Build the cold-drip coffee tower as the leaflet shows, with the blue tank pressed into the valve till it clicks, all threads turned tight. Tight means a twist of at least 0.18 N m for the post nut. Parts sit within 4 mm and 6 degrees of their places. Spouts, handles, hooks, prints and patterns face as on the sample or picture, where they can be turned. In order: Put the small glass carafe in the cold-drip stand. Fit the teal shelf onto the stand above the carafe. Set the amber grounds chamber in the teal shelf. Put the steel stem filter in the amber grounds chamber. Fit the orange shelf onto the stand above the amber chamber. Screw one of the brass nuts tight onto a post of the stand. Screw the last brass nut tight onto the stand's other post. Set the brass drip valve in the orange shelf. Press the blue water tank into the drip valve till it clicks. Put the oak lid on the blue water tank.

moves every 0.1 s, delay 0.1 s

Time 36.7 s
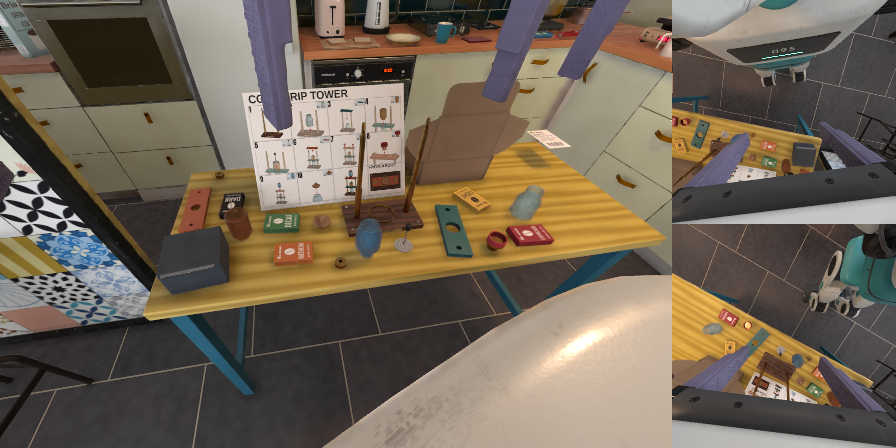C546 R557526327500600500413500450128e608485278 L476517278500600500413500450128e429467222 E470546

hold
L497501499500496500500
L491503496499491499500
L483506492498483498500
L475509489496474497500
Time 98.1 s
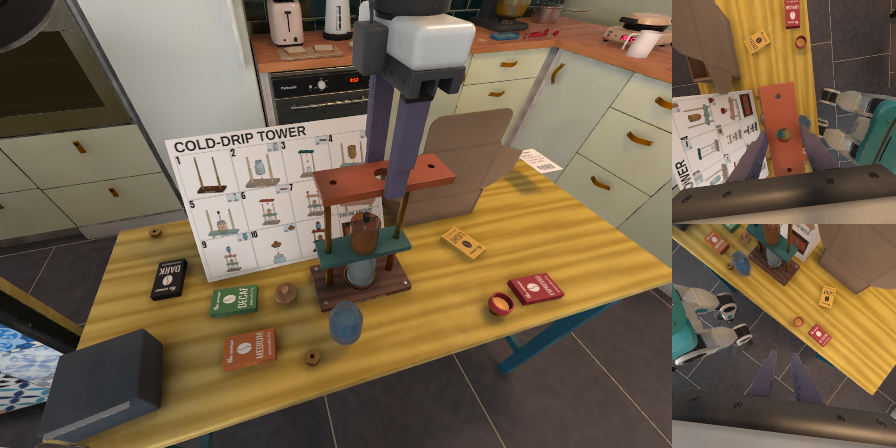C546 R593557281485598514570500572026e637527214 L516552317500600500527500404057e445497296 E508546

L498502507
L496504513
L495506518
L495506520501500499500
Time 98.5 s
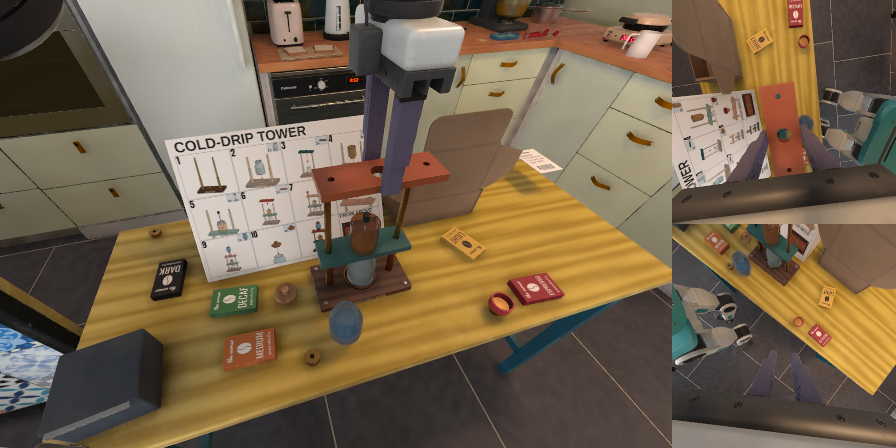C546 R593557281485598514570500572026e637527214 L515553321500600500527500404057e445498296 E508546

L496507516
L497507511
L499508506
L500507502
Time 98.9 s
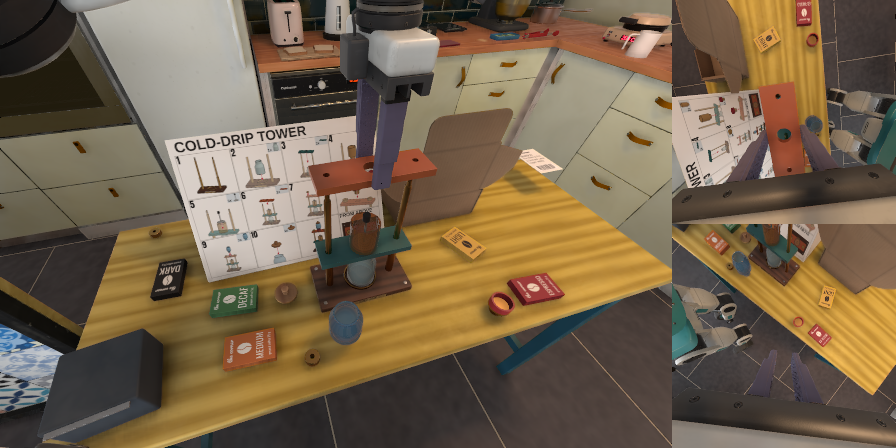C546 R593557281485598515570500572026e637527214 L514556327501600500527500404057e445501298 E508546

L500507500
L500507500
L500508500
L500508500
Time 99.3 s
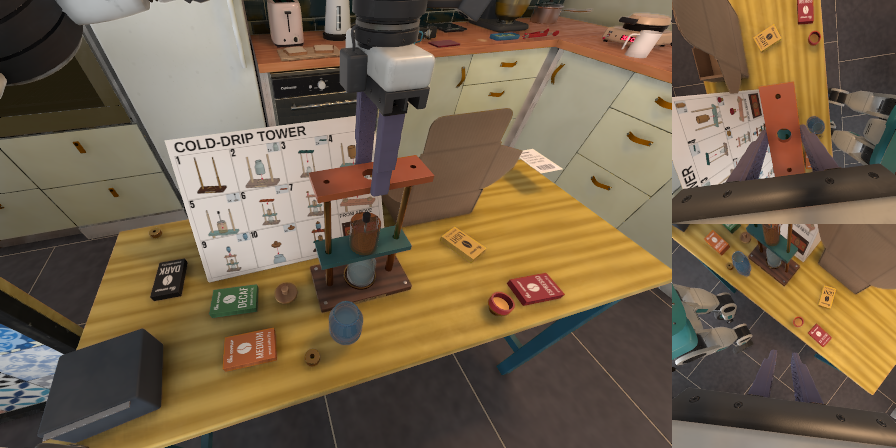C546 R593557281485598515570500572026e637527214 L514560327501600500527500404057e444502298 E508546

hold
hold
hold
L499501500
L499501501500499501500
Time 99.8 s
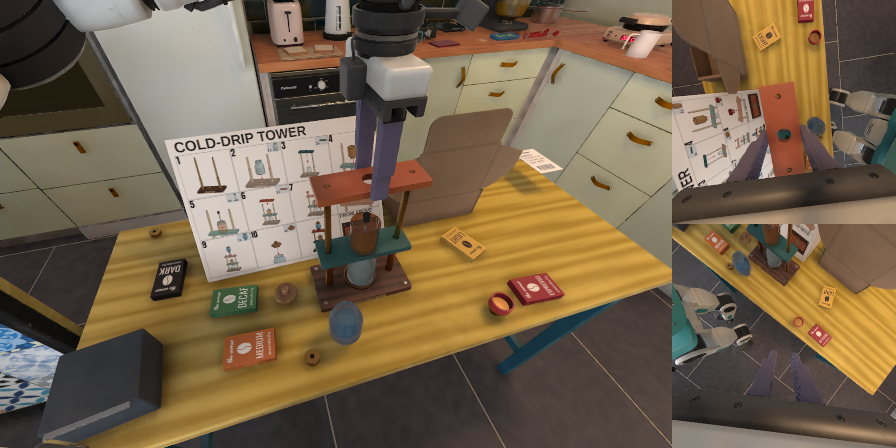C546 R593557281485598514570500572026e637527214 L514561327501600500527500404057e444503299 E508546

L499501501
L500501499
hold
L500501499
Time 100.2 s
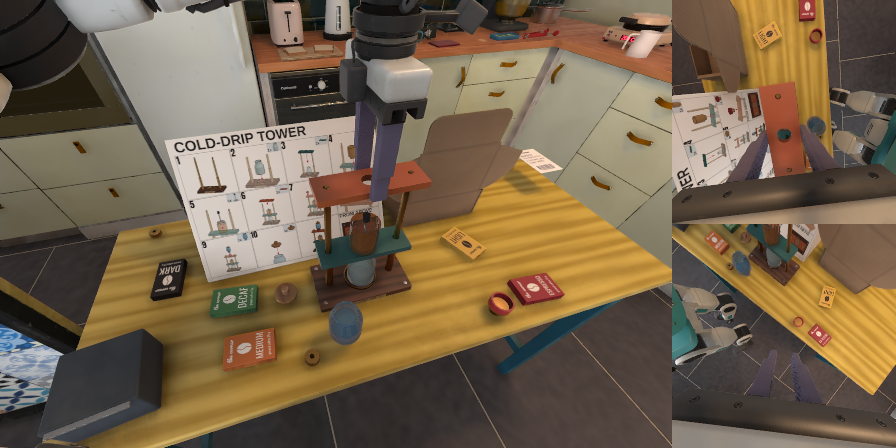C546 R593557281485598514570500572026e637527214 L513562327500600501528501404057e444503299 E508546

L501501500
hold
L500501501
L500501501
L500501501
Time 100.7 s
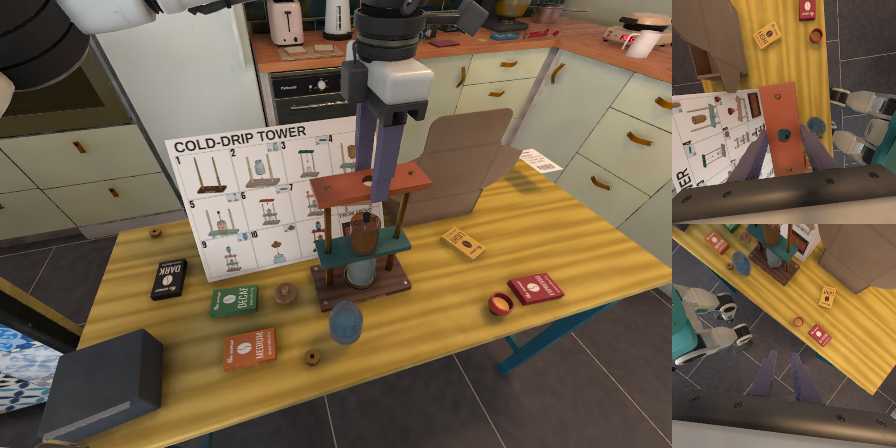C546 R593557281485598514570500572026e637527214 L514562327500600500528500404057e444503299 E508546

L499501500
hold
L499501499
L499502500
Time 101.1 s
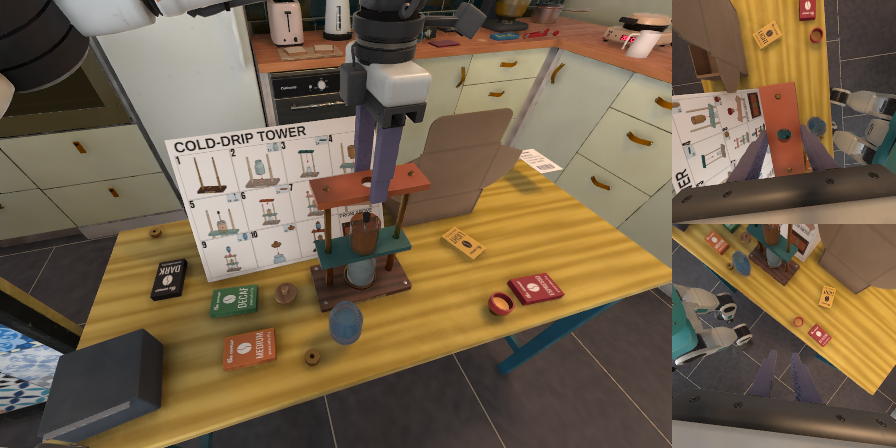C546 R593557281485598514570500572026e637527214 L513563327500600501528501404057e444504299 E508546

L500504500
L500505500
L500505500
hold
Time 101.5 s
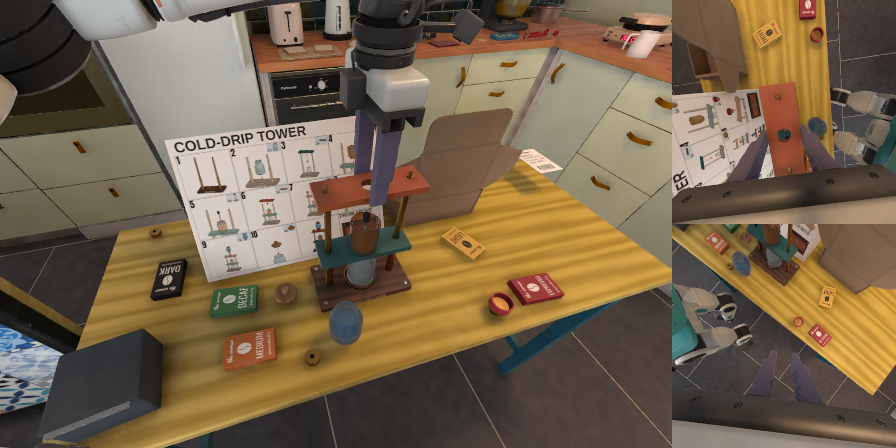C546 R593557281485598514570500572026e637527214 L513564327500600500528500404057e444504299 E508546

hold
hold
R492503500500499500523 L500500500500500500514
R483506500500497499500
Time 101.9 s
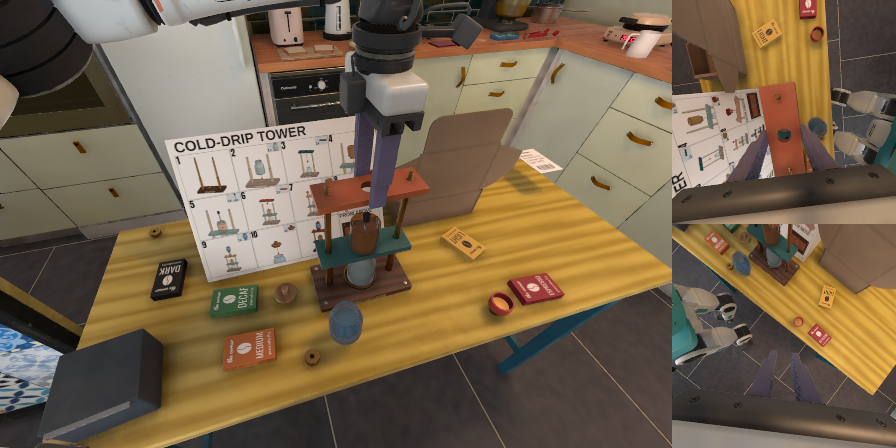C546 R592557281485598515570500572026e637527214 L513565327500600500528500404057e444505299 E508546

R471510501499494499500e498492514
R460513501499492499500
R453516501499490499500
R451517501499489498500 L500498500
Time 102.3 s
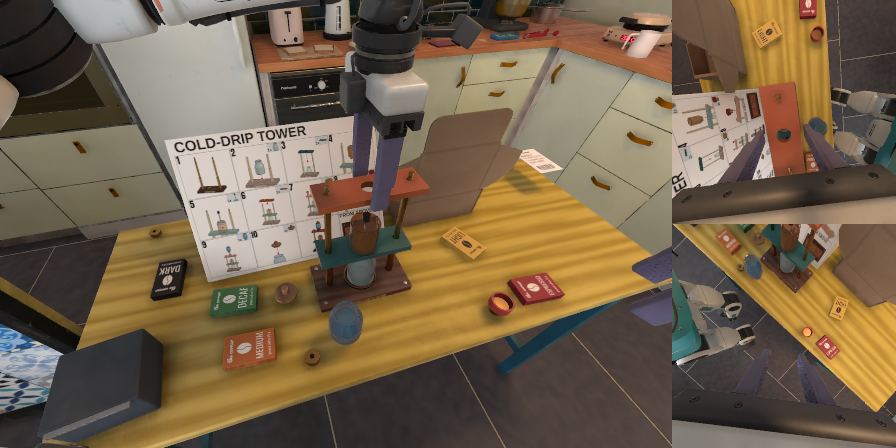C546 R578562281485598512562500578049e636524220 L513565327500600500528500404071e444505299 E508546

R450517501499489498500 L500492500
R449518501499490499500 L498484499
R450518500499490499500e479488545 L488478496500499499500
R450517501499490499500e474487546 L475477493500498498500
